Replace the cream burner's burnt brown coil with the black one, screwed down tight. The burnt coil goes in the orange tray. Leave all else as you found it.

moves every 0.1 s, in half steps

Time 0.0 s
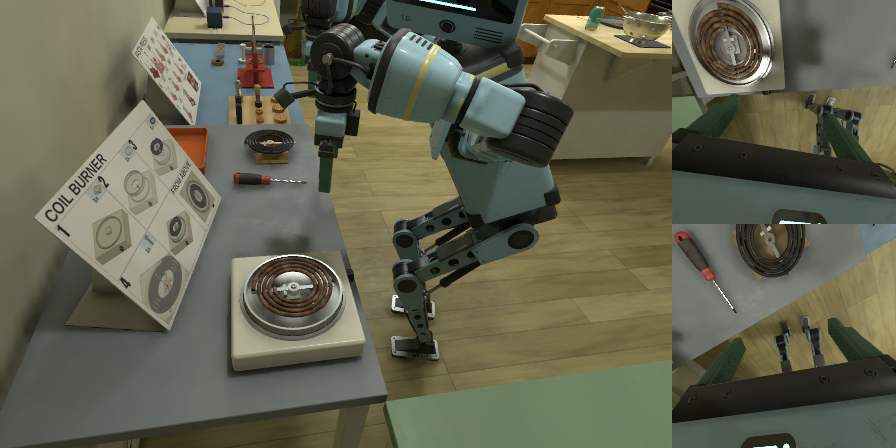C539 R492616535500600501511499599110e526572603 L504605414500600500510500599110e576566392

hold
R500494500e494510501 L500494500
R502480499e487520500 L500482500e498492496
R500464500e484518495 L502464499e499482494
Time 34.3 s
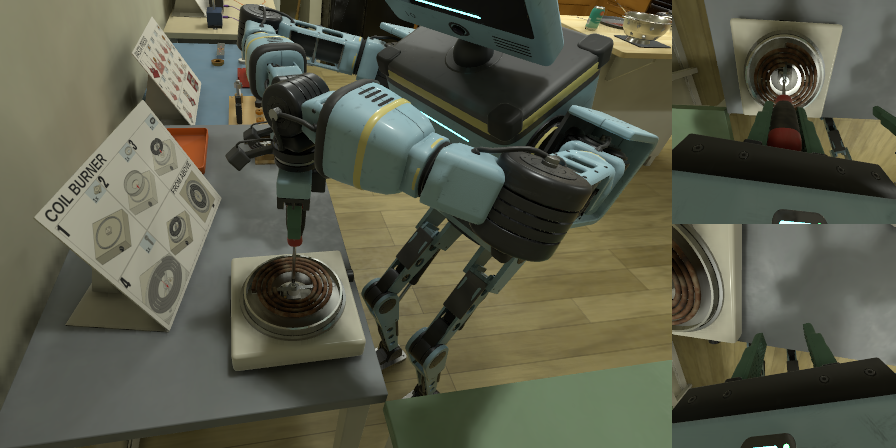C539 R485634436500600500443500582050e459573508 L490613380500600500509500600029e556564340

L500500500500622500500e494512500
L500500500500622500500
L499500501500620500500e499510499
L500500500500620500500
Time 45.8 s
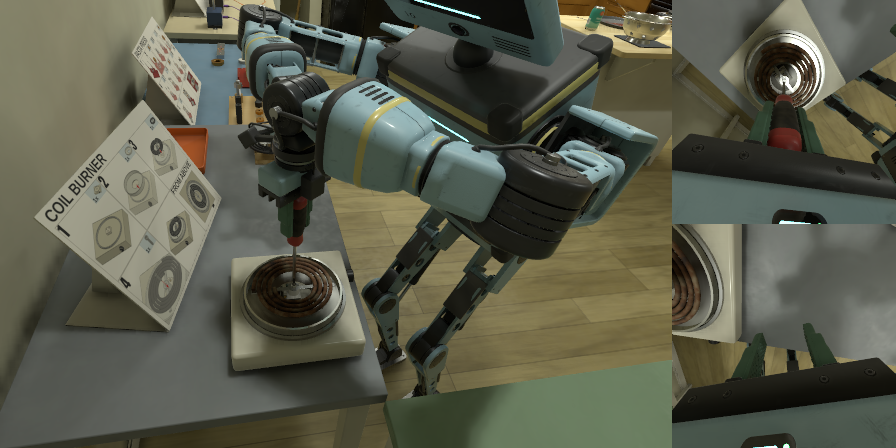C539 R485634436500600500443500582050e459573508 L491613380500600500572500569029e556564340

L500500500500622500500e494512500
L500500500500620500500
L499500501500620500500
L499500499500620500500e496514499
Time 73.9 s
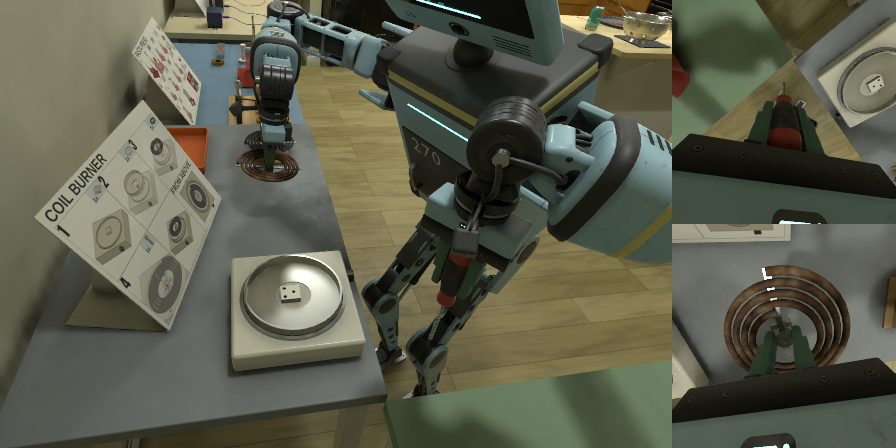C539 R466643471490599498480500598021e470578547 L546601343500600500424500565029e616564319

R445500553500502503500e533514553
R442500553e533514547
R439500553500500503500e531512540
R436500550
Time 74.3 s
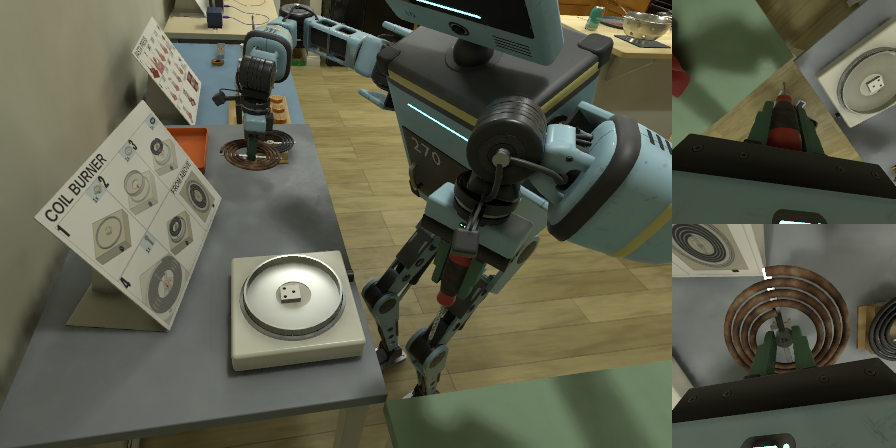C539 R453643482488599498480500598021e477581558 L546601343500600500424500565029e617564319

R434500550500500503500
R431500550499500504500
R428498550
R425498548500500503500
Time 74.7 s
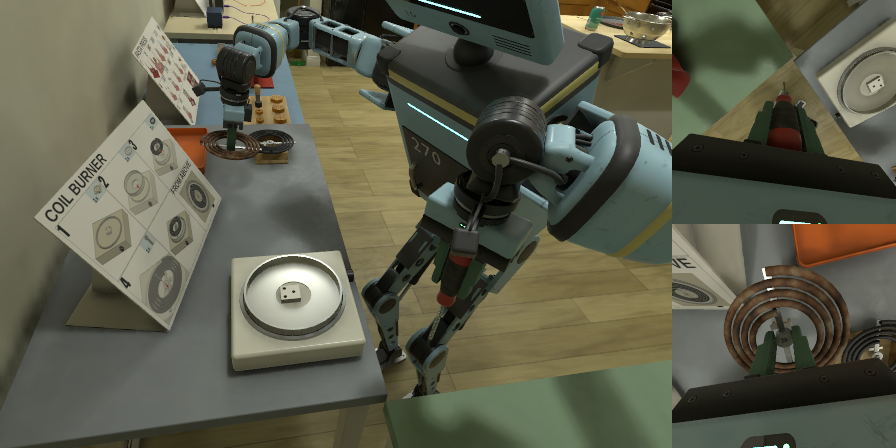C539 R438643493487599497480500598021e481583563 L546601343500600500424500565029e617564319

R422500548
R419500548500502503500
R417500548499502504500
R415498546500500506500
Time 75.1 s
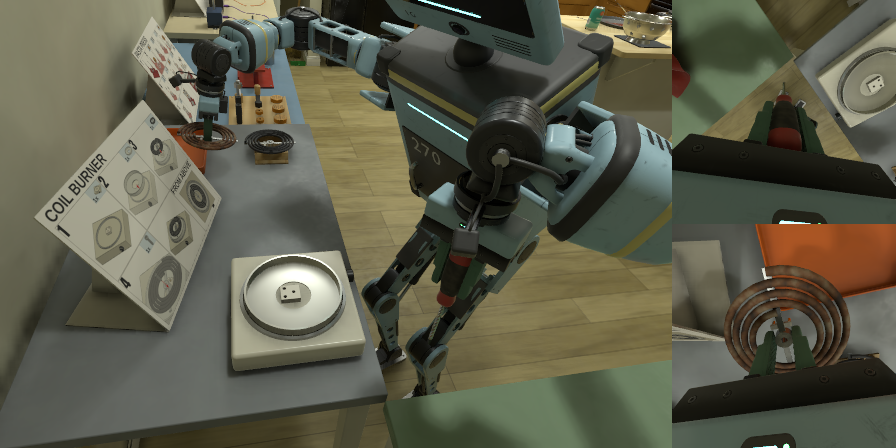C539 R420644503485599496480501598021e481584562 L546601343500600500424500565029e617564319

R411498545e480492481
R415498541500500503500e477488475
R447498524
R482498508
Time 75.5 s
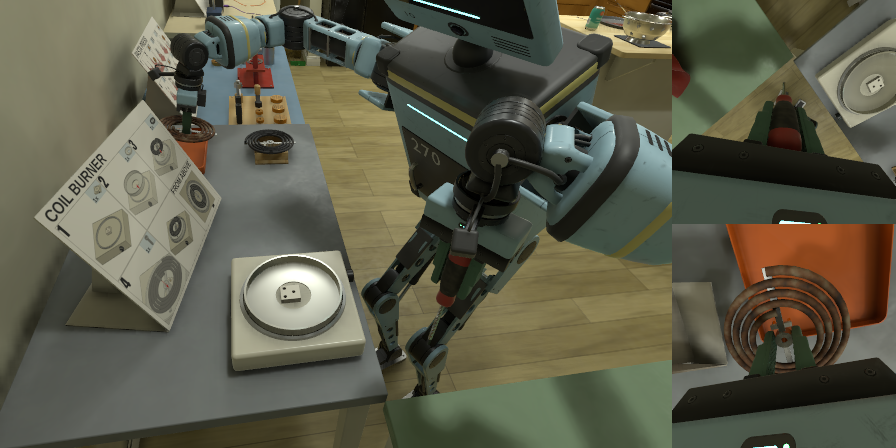C539 R406644511484599496480500598021e477582558 L545601343500600500424500565029e616564319

hold
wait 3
L500500500
R501498499
hold
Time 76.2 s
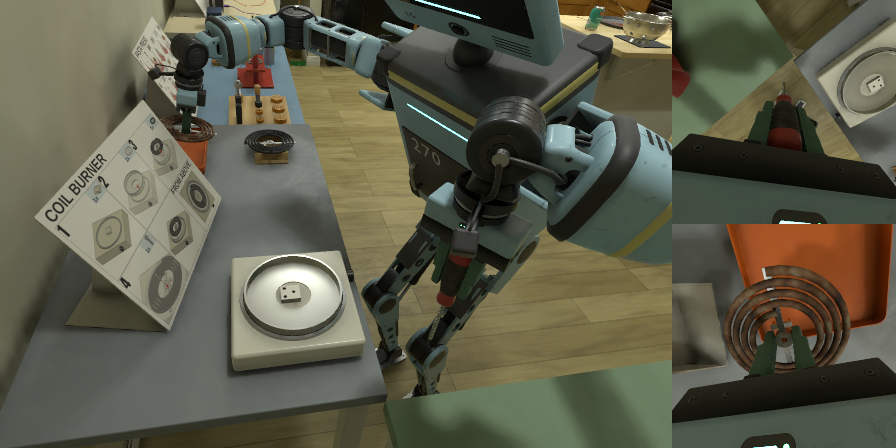C539 R406644510484599497480500598021e477582558 L546601343500600500424500565029e616564319

hold
hold
R461498518
R419500536500500503500
R406510541
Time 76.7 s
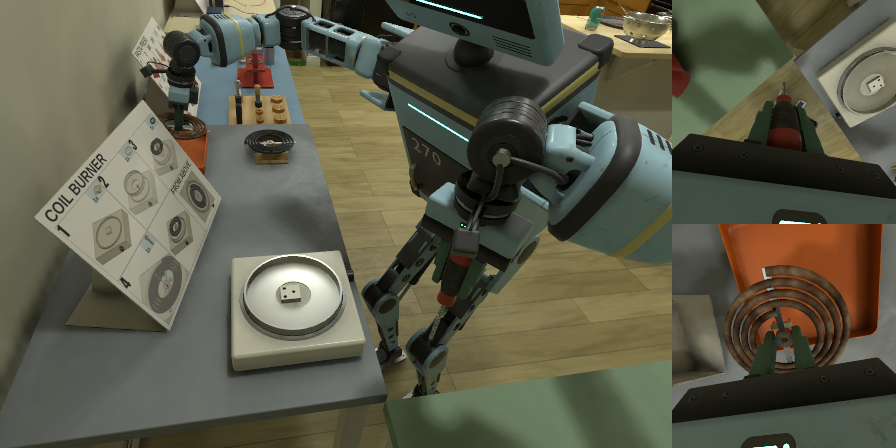C539 R398644514484599496480500598021e474582554 L546601343500600500424500565029e616564319

R416524537
R443550526500500503500
R469574512e476522464
R489582506
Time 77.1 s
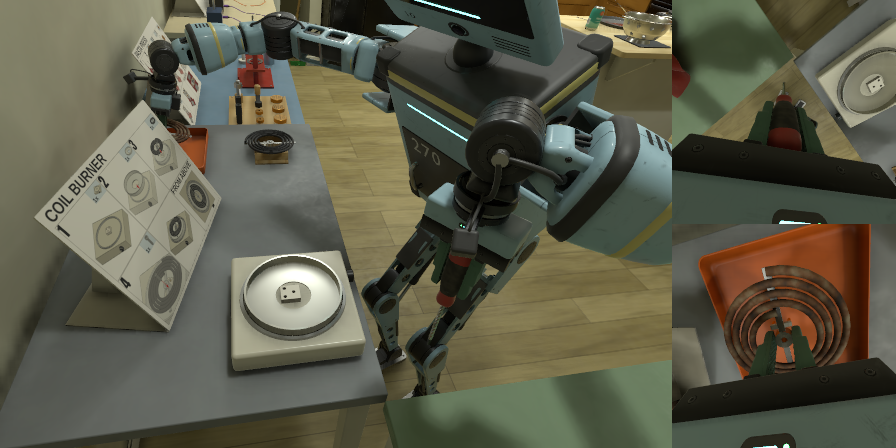C539 R385654519483598496480500598021e467585543 L546601343500600500424500565029e616564319

R496574502
R500554503
R500532500
R500514500
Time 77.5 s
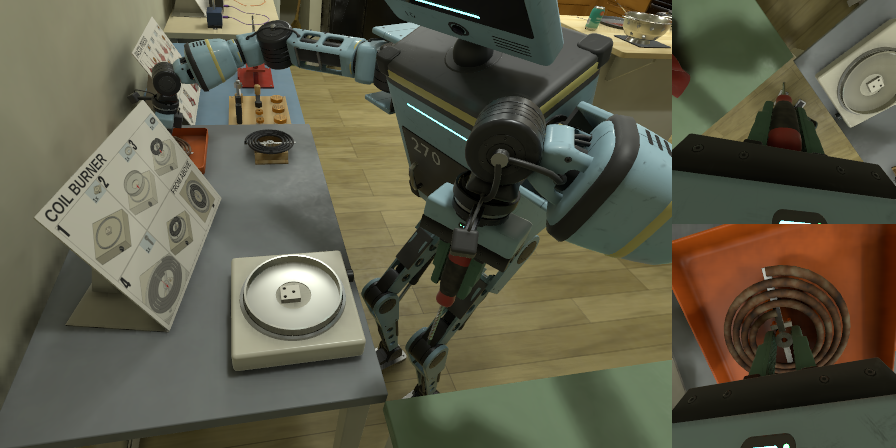C539 R384667519482598496480500598021e466590540 L546601343500600500424500565029e616564319

R501508499
hold
hold
R500500500500500500512
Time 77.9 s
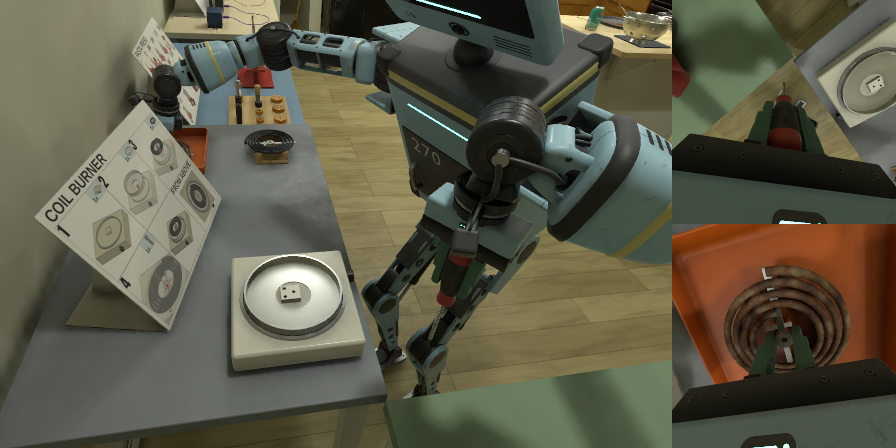C539 R384668519482598496480500598021e465590540 L546601343500600500424500565029e616564319

hold
hold
hold
hold
R501496501
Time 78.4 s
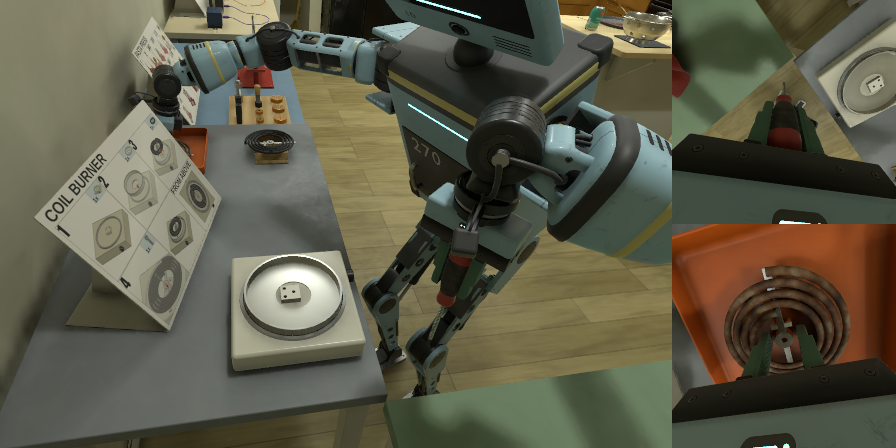C539 R384668519482598496480500598033e465590540 L546601343500600500424500565029e616564319

R501488501500500497500
R503464500503500491500
R506438500504500484500
R514418502505500480500
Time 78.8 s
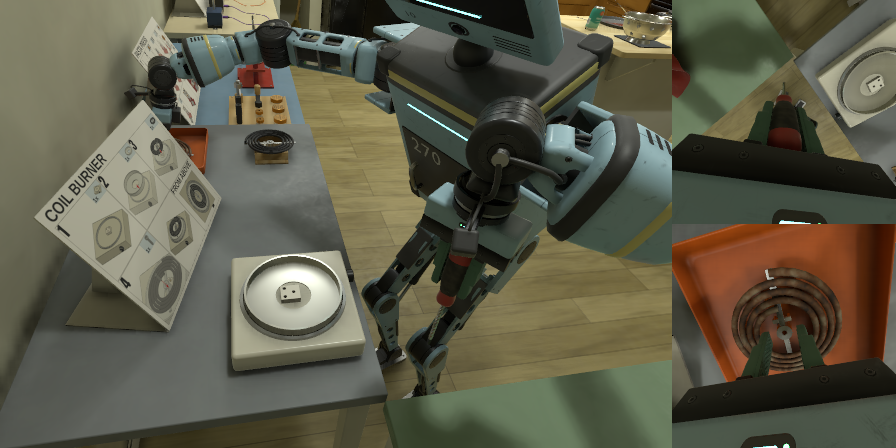C539 R385660519488599498480500598033e465588538 L546601343500600500424500565029e616564319

R527416506504500479500
R550438514504500484500e521466536
R574464520503500491500e539472575
R593484524
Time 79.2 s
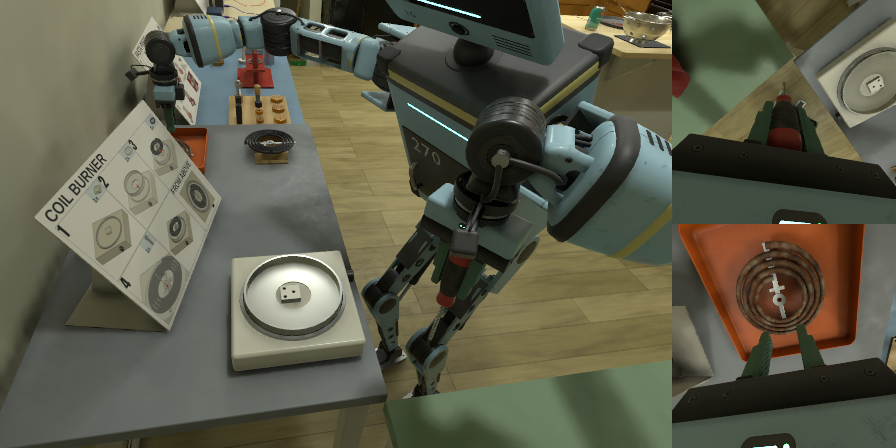C539 R395646522499600500480500598033e468581546 L546601343500600500424500565029e616564319

R603494525500500497500
R607496526
R610496526
R613496526
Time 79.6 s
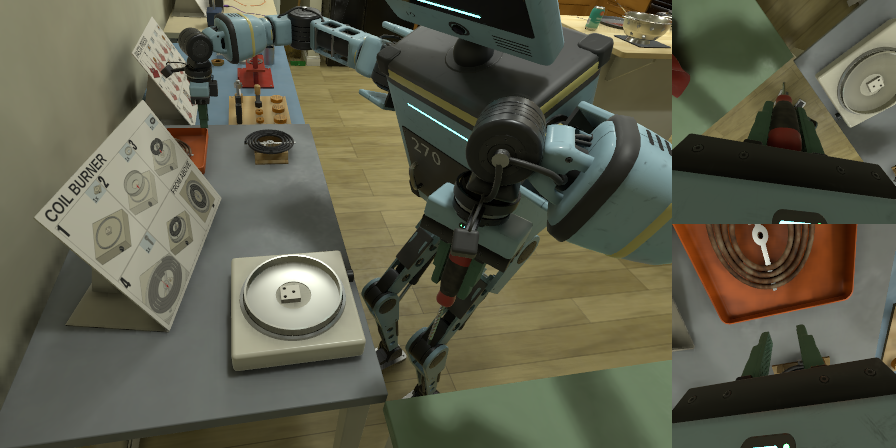C539 R417645528499600501480499598033e484585566 L546601343500600500424500565029e616564319

R613496526
R613496526e589536557
R613498526e595544551
R610500526
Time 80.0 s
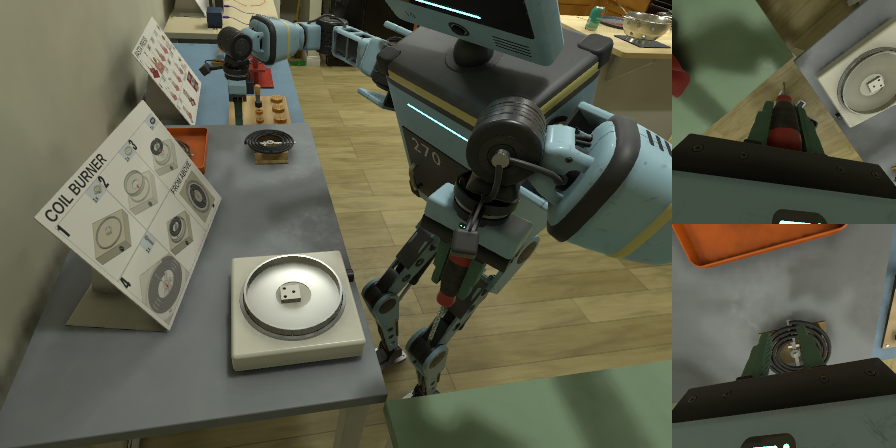C539 R441644534499600500480499598033e504592579 L546601343500600500424500565029e616564319

R603504525
R580520520
R553540511
R527552506e531512508
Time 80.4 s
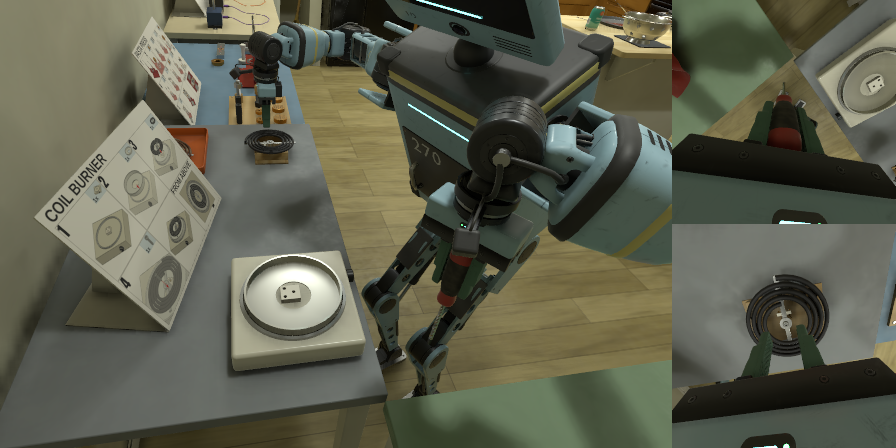C539 R458648538500600500480500598033e519597584 L546601343500600500424500565029e616564319

R509552503
R500536500
R500516500
hold
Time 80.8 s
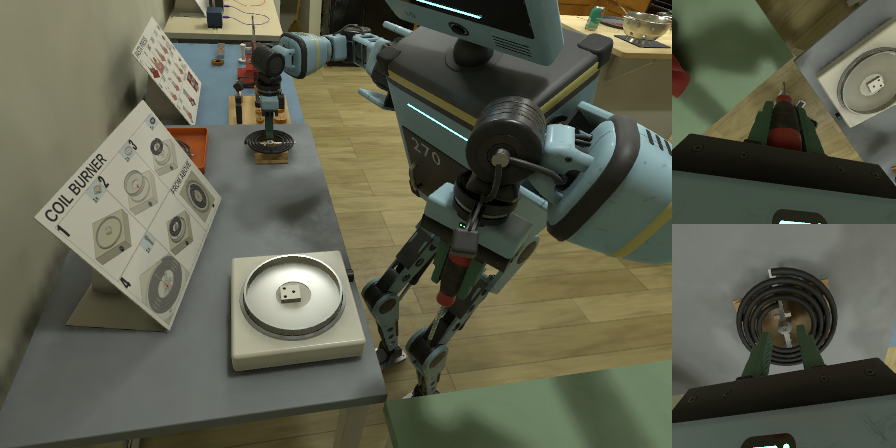C539 R459656538500600500480500598033e521598585 L546601343500600500424500565029e616564319

hold
R500506500
R500514500
R500524500
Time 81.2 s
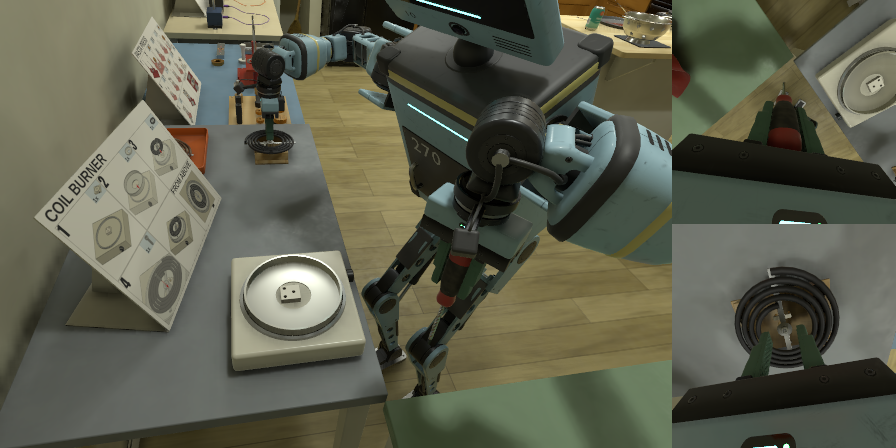C539 R459658538500600500480500598033e521598585 L546601343500600500424500565029e616564319

R501532501500502500500
R503534500
R500528500e499506499
R500518500
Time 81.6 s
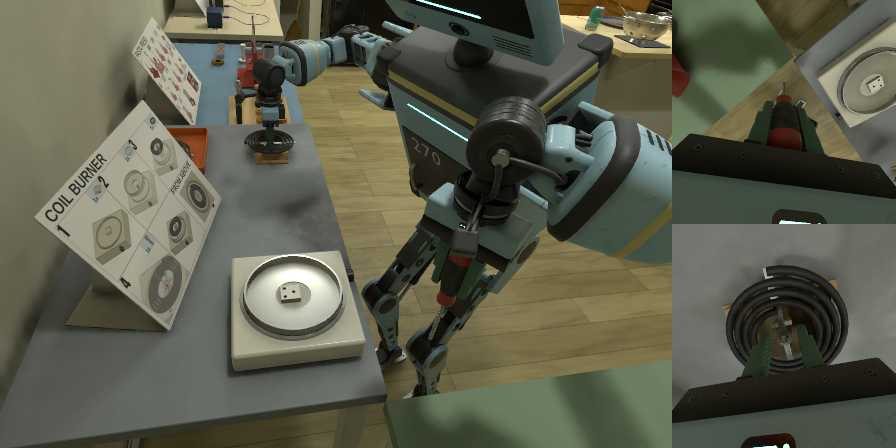C539 R459664538500600500481500598033e520598585 L546601343500600500424500565029e616564319

R500508500
hold
hold
R500500500500500500467
hold
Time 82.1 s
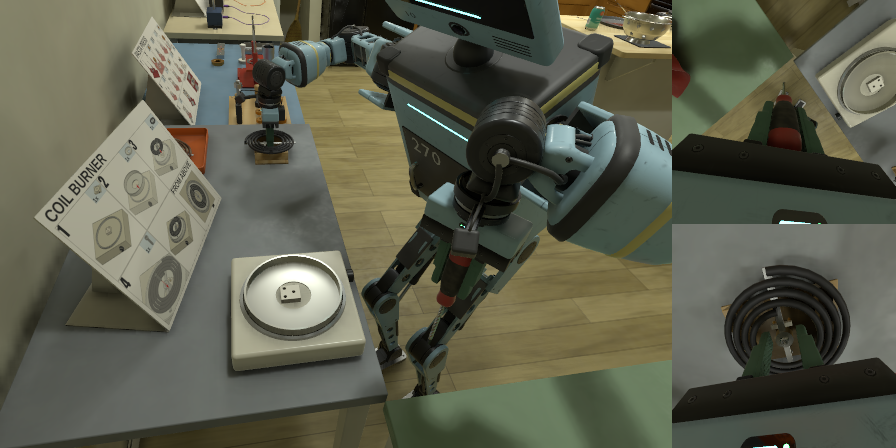C539 R460665538500600500481500598025e520598584 L546601343500600500424500565029e616564319

hold
hold
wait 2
R500488500
R500470500
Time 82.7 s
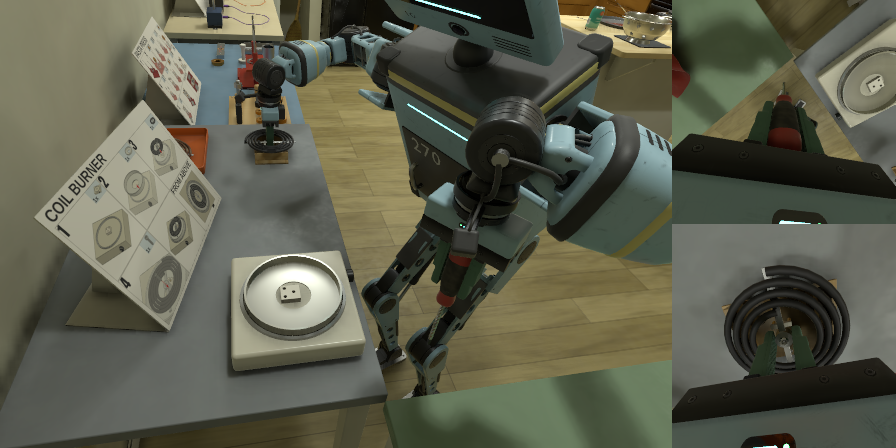C539 R459663538500600500481500598021e520598584 L546601343500600500424500565029e616564319

R500444500
R501424499e504500501
R503418491e496504499
R502424480e484500496
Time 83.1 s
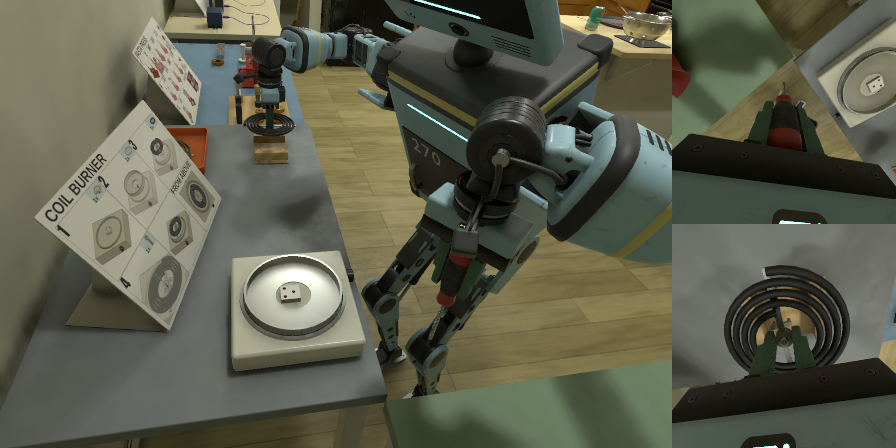C539 R460648537500600500481500598021e521598585 L546601343500600500424500565029e616564319

R504446452e466492493
R505468422e443480485
R507486402e430474481
R509494391e418470470
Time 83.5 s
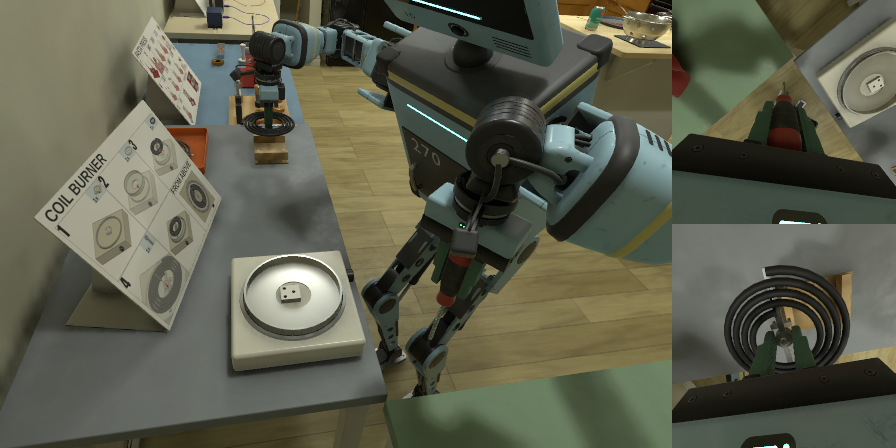C539 R461642520500600501481499598021e510594582 L546602343500600500424500565029e616564319

R512498388
R511496386
R513498386
R513498386
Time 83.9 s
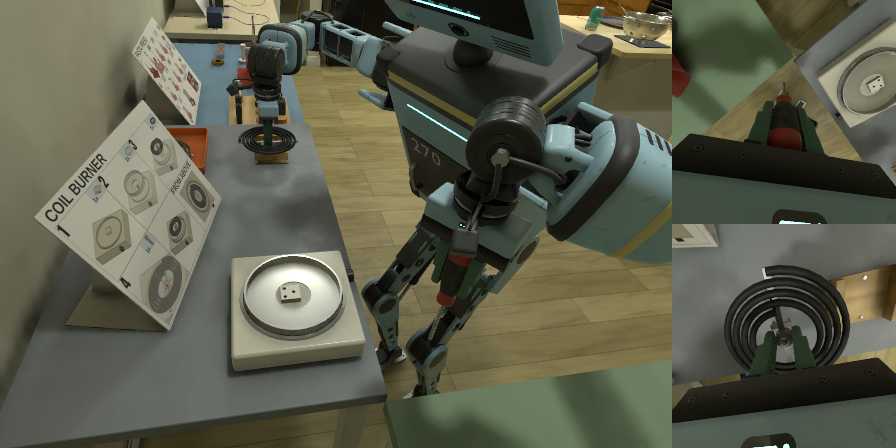C539 R464642496500600501481499598021e490587571 L546601343500600500424500565029e616564319

R515498388e410460421
R518498388e417460411
R518496388e426462403
R518498388499500499500e432468392
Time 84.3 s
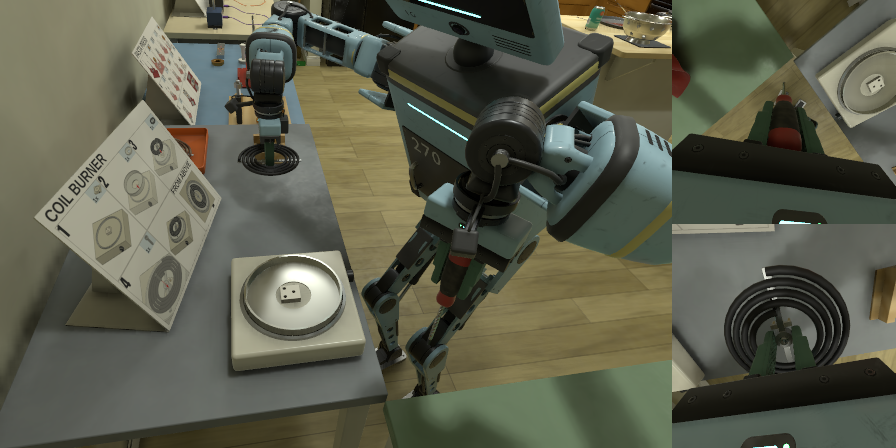C539 R468641472500600501481499598021e472579551 L546601343500600500424500565029e616564319

R518496388e441470387
R519496389e451476388
R521496390e462480382
R522498389e471484379
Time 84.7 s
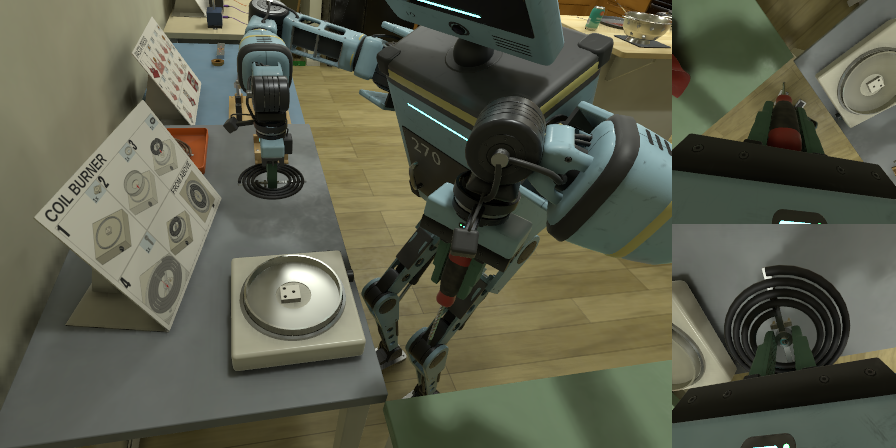C539 R472641448500600501481499598021e461573526 L546601343500600500424500565029e616564319

R522498389e479488382
R523496390e489490386
R525498392e499496387
R525496392e506496388
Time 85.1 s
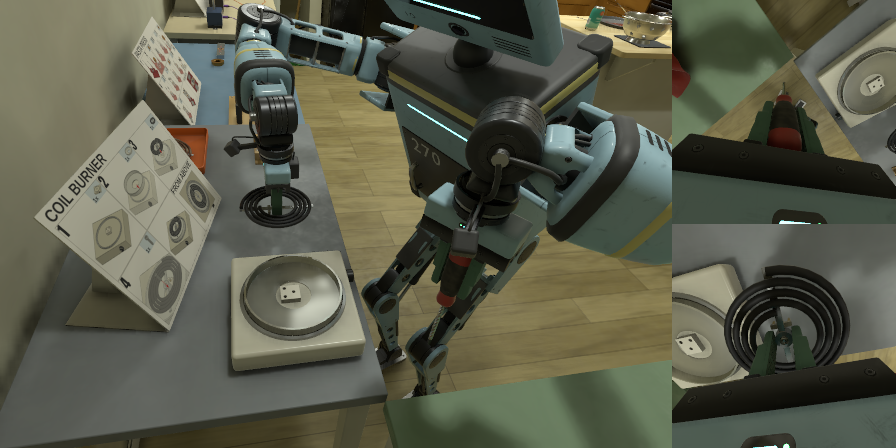C539 R478641424500600501481499598021e459571500 L546601343500600500424500565029e616564319

R528496392e514502389
R528498392499498499500e521502393
R528500392
R528496392
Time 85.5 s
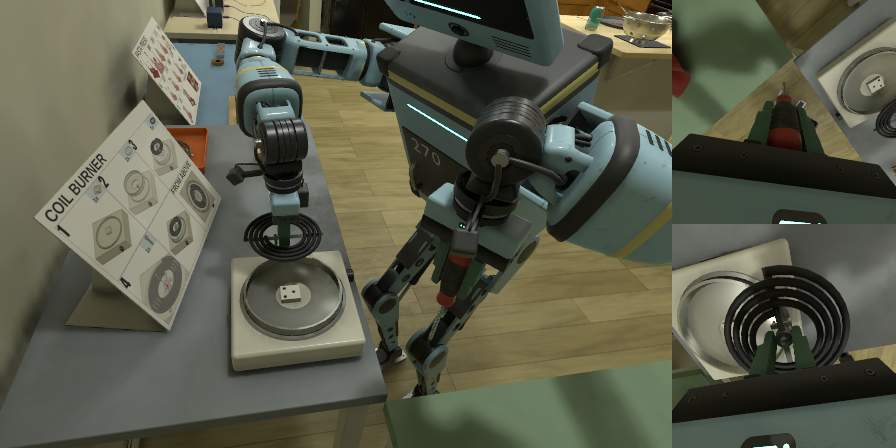C539 R484641401501600500480500598021e463572477 L546601343500600500424500565029e616564319

R531498397499500501500
R528504406
R519516430e535514437
R511528459e524516457
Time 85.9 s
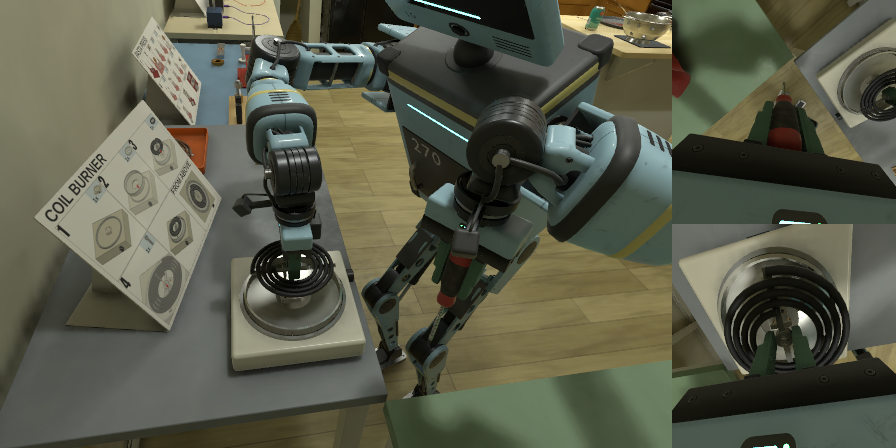C539 R490643383500600500481500598021e472575458 L546601343500600500424500565029e616564319

R502532483e509520481
R498530496e501516496
R499520501
R500506500
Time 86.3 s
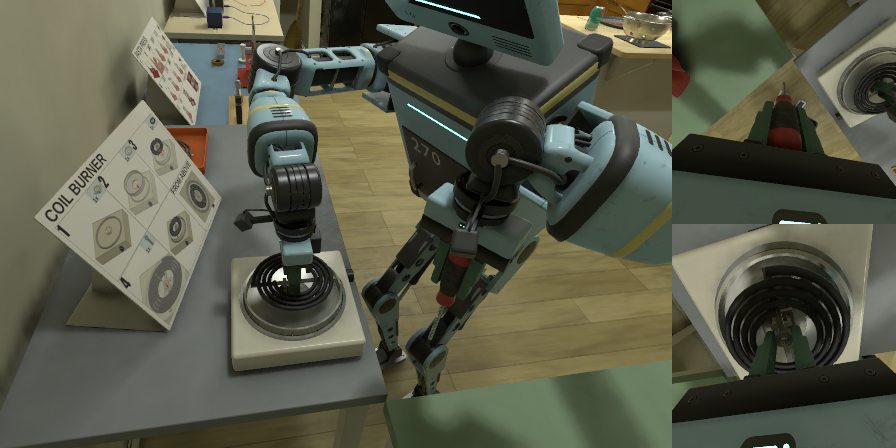C539 R490649382500600500480500598021e474578456 L546601343500600500424500565029e616564319

hold
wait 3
R499502501
R499506501
R500510500
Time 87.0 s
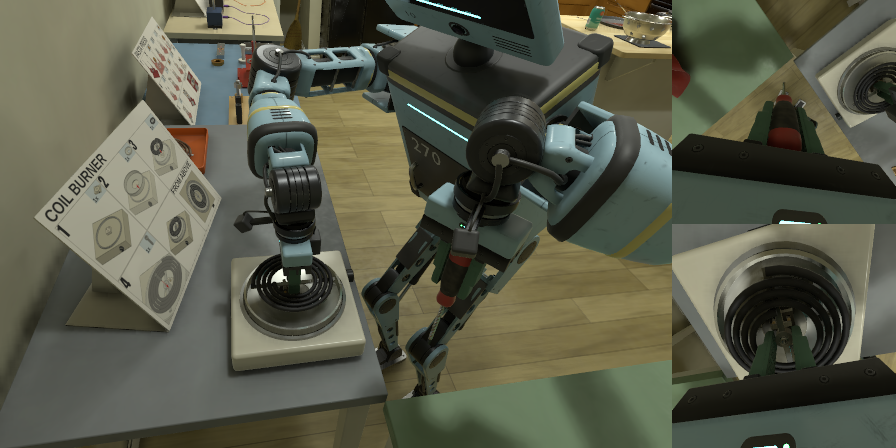C539 R490650382500600500480500598021e473579456 L546601343500600500424500565029e616564319

R500514500500498500500
R500516500
R500514500
R500508500
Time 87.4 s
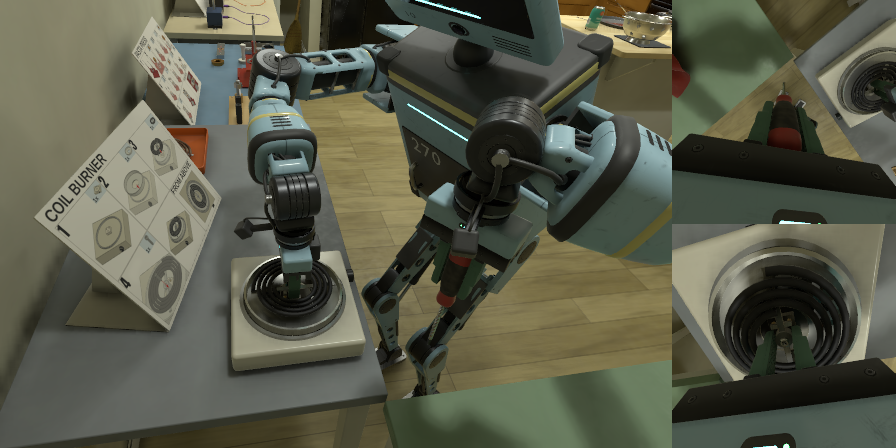C539 R490653382500600500479500598021e474581455 L546601343500600500424500565029e616564319

R500504500
hold
hold
R500504500500500500512
hold
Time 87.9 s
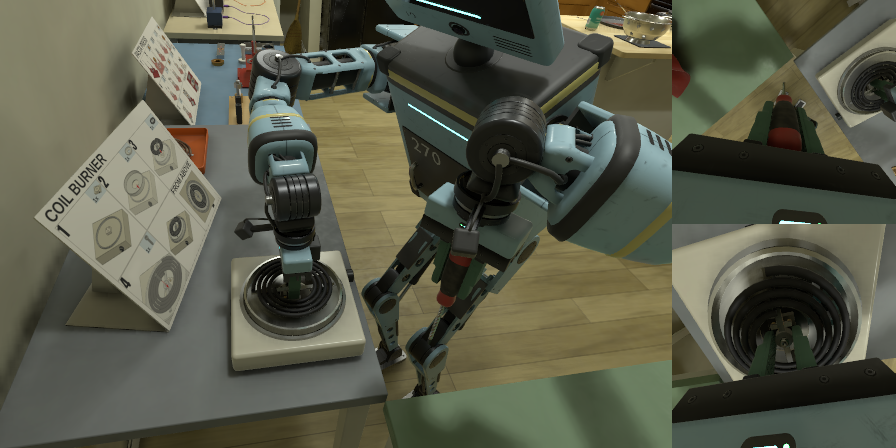C539 R490653382500600500480500598030e474581455 L546601343500600500424500565029e616564319

hold
hold
R501498501
R501494501
R499476501
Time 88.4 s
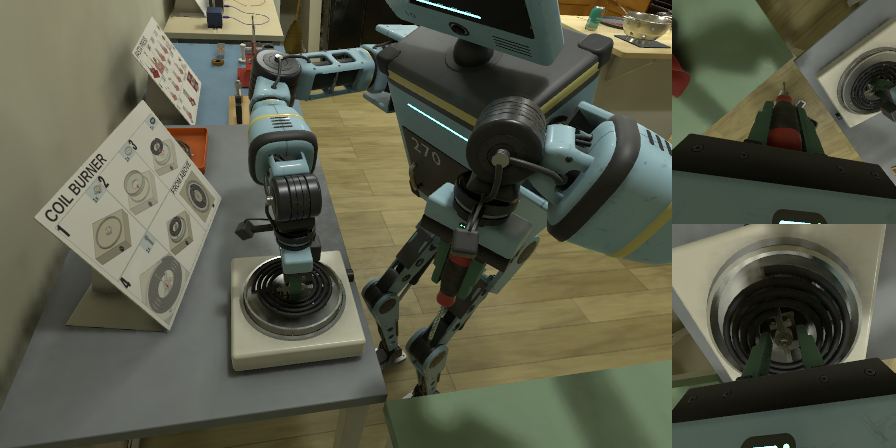C539 R490653382500600500480500598033e473581455 L546601343500600500424500565029e616564319

R499450501
R498434511500498500500e495460514 L499500501
R498436531500494500500e487456529 L494500503500496500500
R495450558500488500500 L481500515500488500500
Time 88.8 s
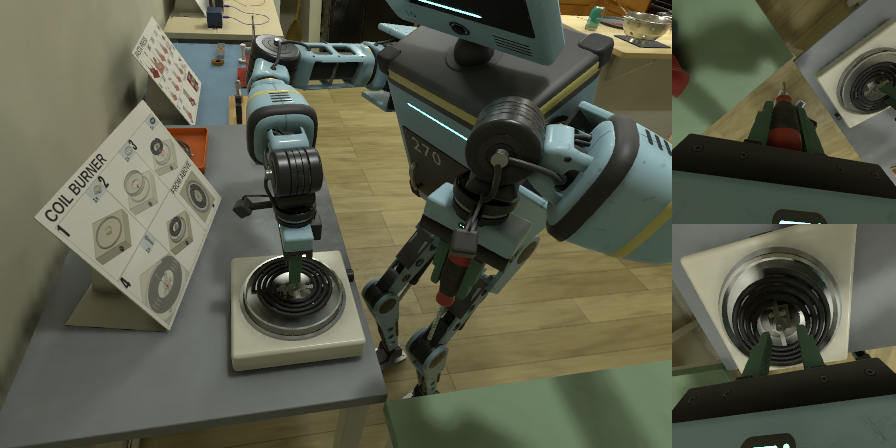C539 R489641385500600500478500597033e472574459 L545601343500600500423500564029e616564319

R493472587500482500500 L458502530500474500500
R491486606501478499500 L435504546500460500500
R489490614501476499500e463484600 L415508558500450500500
R489490614500476500500 L409508562500444500500
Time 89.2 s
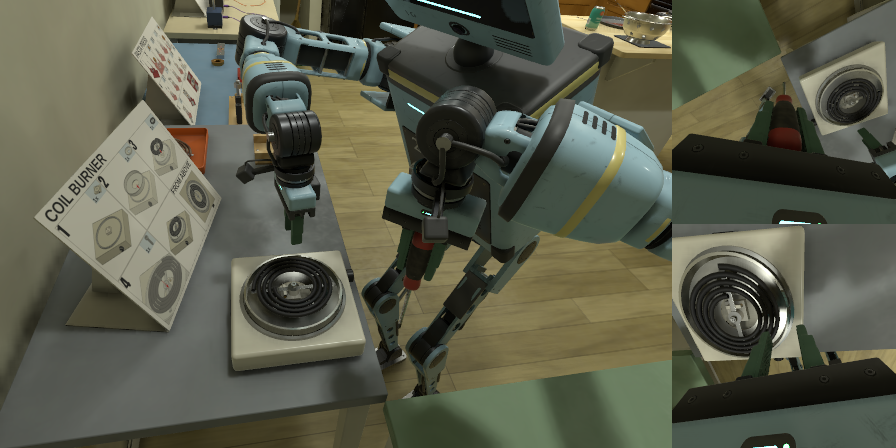C539 R488637406500600499463501593033e463570478 L532602352500600500409500541029e601559321

R491492612501476501500 L407508564500442500500e398464536
R491492609503476500500 L407508567499442501500e401464544
R492492602501478499500 L406506568499442501500
R493494581501484499500 L407506564501442501500
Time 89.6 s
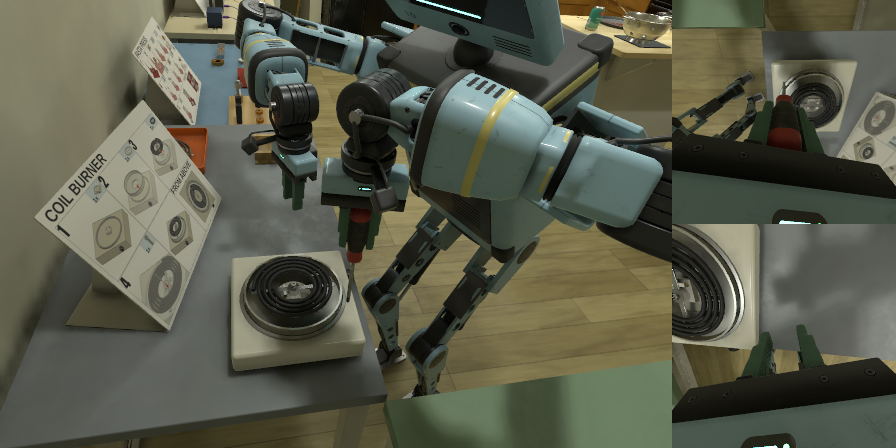C539 R485634429500600499448501585033e459569501 L512604366501600499400501498029e579552330

R496496551503490500500 L406508562501442501500
R498498523 L414510559499446501500e418490561
R500500506500498500500 L428514550499454501500e432492557
L452520534500468503500e456500538
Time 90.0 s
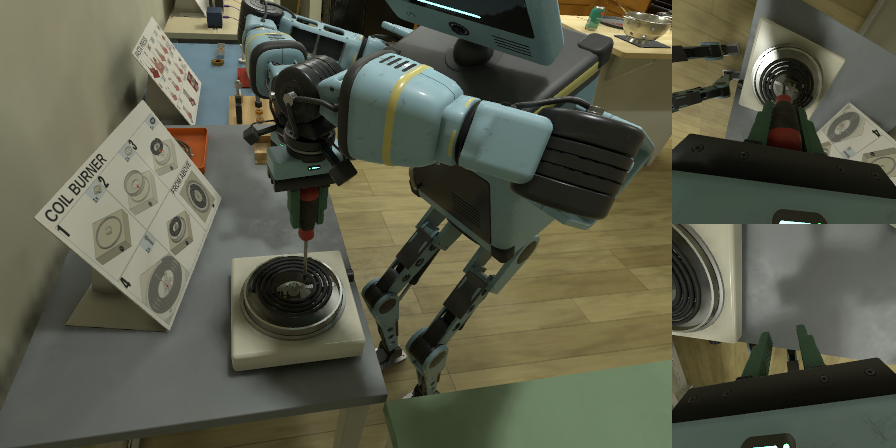C539 R485634436500600500444500583033e459569508 L494606378501600500408500460029e561550342

L474526516501484501500
L490526505500494500500
R500500500 L497520500
L500510500
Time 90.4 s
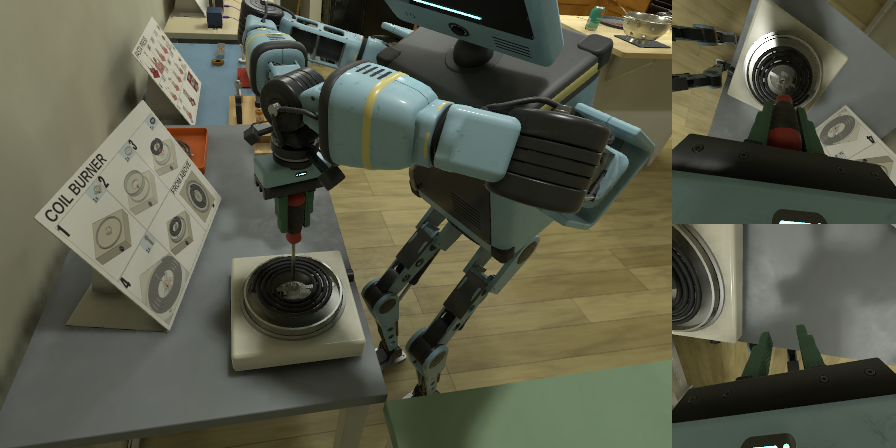C539 R485634435500600500444500583033e459569508 L490612380500600500412500453029e557552344

hold
L500500500
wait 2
L501502501
L503506503
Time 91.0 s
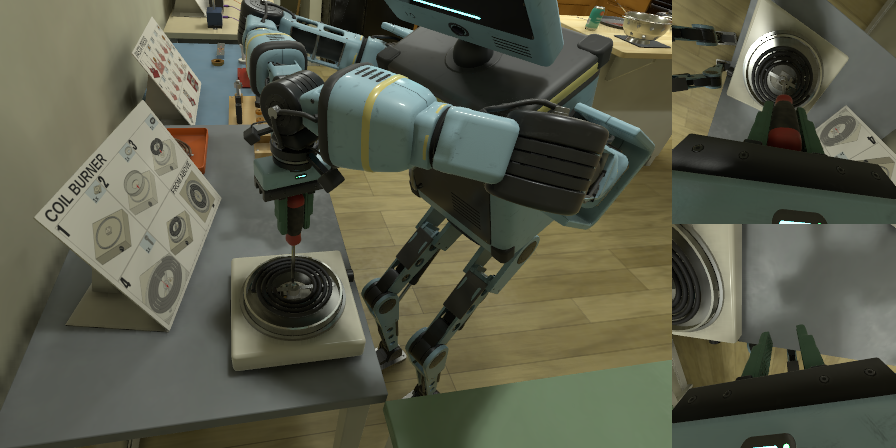C539 R485634436500600500444500583033e459569508 L490612381500600500412500453029e557553344

L504512501
L503516500
L500510500
L501508499500500500500
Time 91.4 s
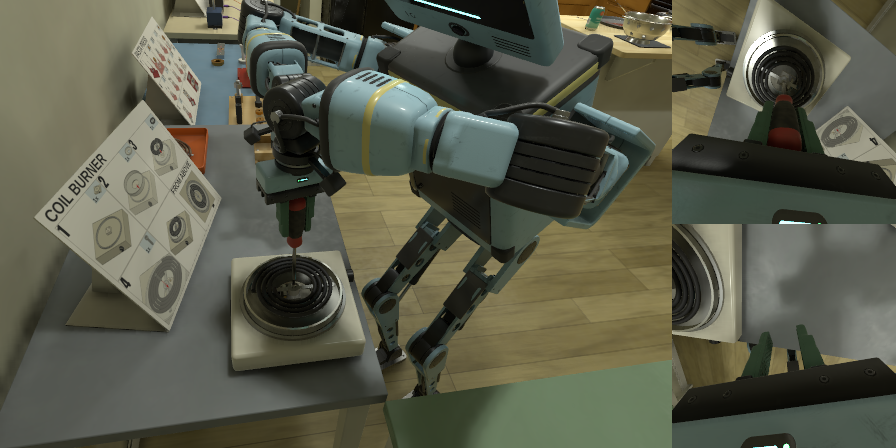C539 R485634436500600500444500583033e459569508 L490614381500600500412500453029e557553343

hold
hold
L501508499500550500500
L501508499500598500500e496518493
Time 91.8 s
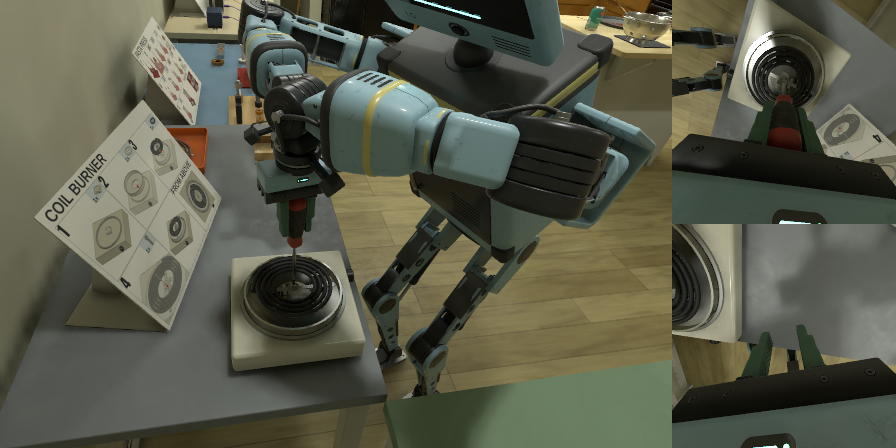C539 R485634436500600500444500583033e459569508 L491614381499600500406499466029e557554343

L500508497501618499500e496520493
L500508497501622499500e494526492
L500508500500622500500e493526493
L500508500500622500500e494522495
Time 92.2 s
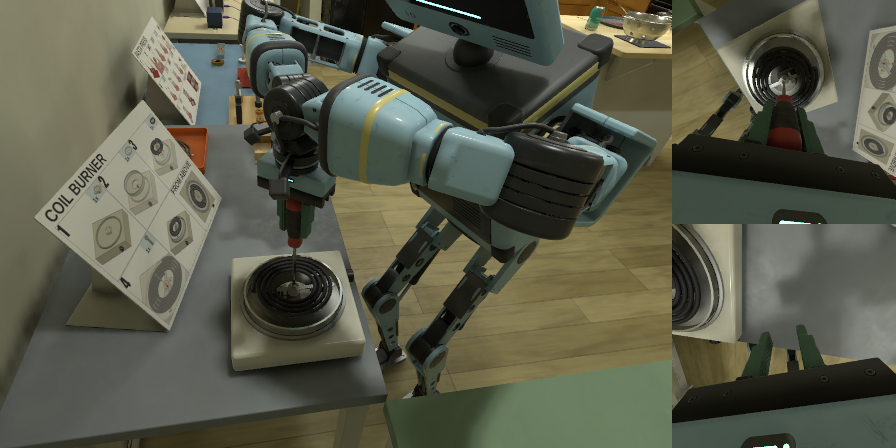C539 R485634436500600500444500583033e459569508 L491614381500600500414500551029e557559341

L500508500500622500500e494524495
L500506500500622500500e496526493
L500506500500622500500
L500506500500622500500e496520496
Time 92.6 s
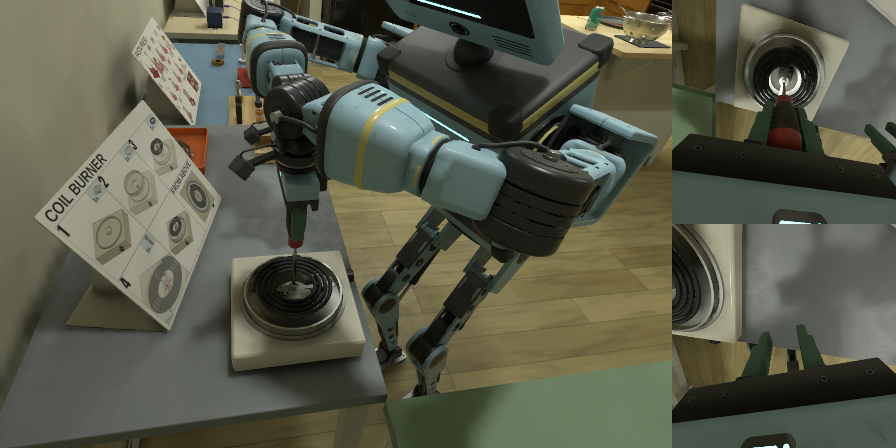C539 R485634436500600500444500583033e459569508 L491614381500600500486500599029e556563340

L499506501500622500500
L497506500501622499500e496516499
L497506500501622499500
L500506500501622501500
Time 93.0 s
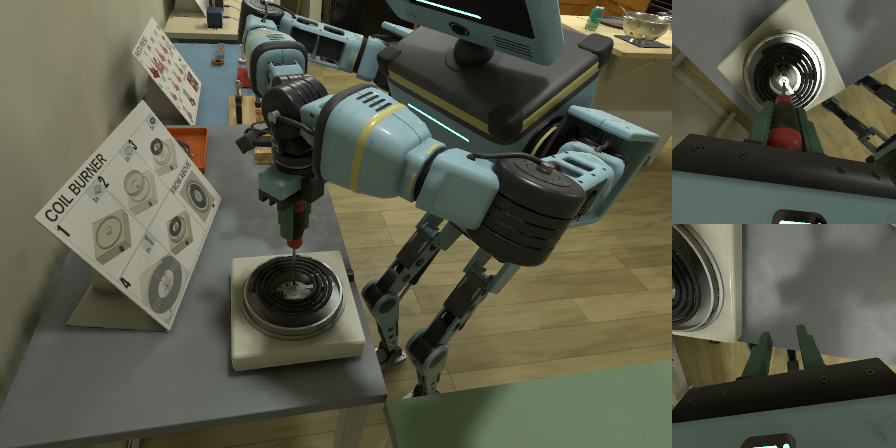C539 R485634436500600500444500583033e459569508 L490614381501600499568500573029e555566340

L501506501501624501500e500516494
L499506499503622500500
L499506501501622499500e500514497
L500506503500622500500
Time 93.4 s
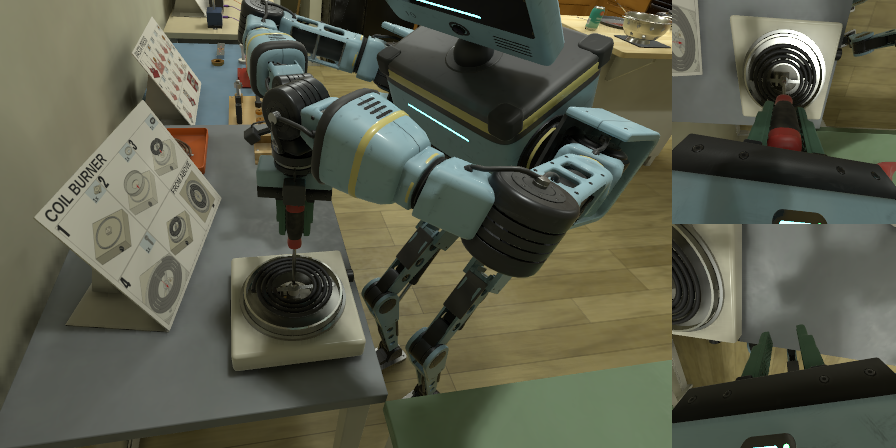C539 R485634436500600500444500583033e459569508 L490614380500600500600500492029e554569339

L501506501501622501500
L500506500503622500500e501512496
L499506501501622499500
L500504503500614500500
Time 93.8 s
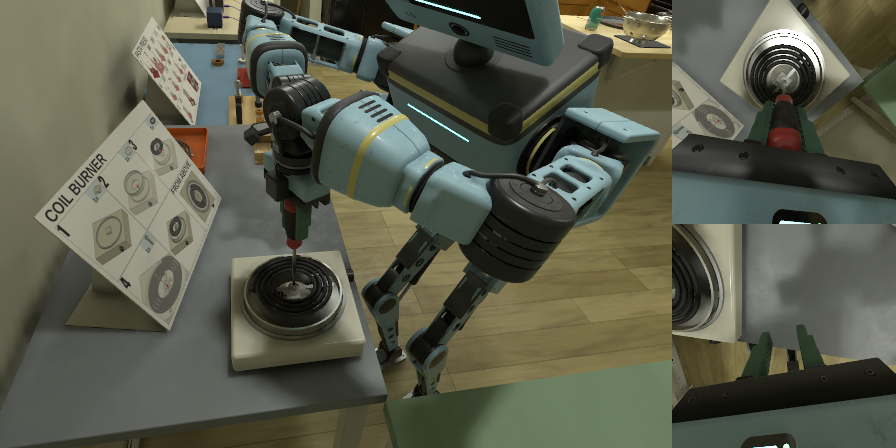C539 R485634436500600500444500583033e459570508 L490614381500600499556500417029e554571339

L501496501500566500500
L501488499503506500500
L499488501501450499500e500488503
Re501494499 L500494500500410500500e500486503
